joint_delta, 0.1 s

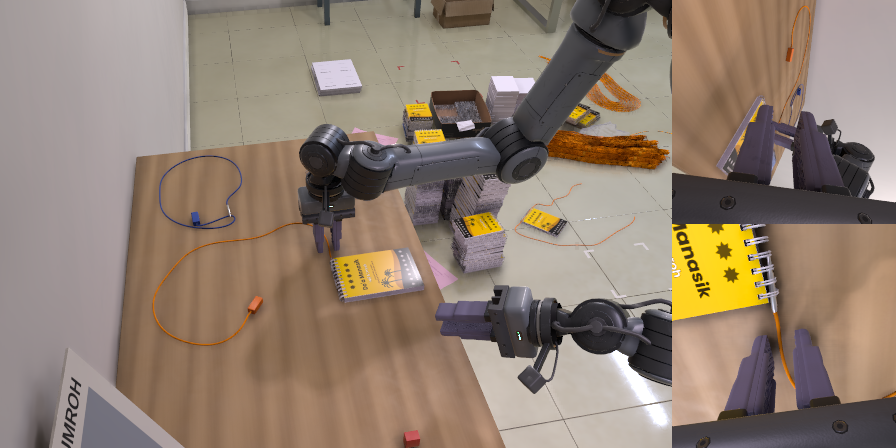R joints 7 15 22 89 42 -106 56, 402 -525 15, 0 0 -100, 85 -53 0, 20. L joints 39 16 -80 92 -5 -17 -46, 455 -204 110, 40 -85 -34, 15 -31 94, 20. Torso joints 449. Base. Camera 990 135 830, -51 -55 -66, -73 69 -1

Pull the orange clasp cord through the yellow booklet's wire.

R500496501497500506498481 B500500500
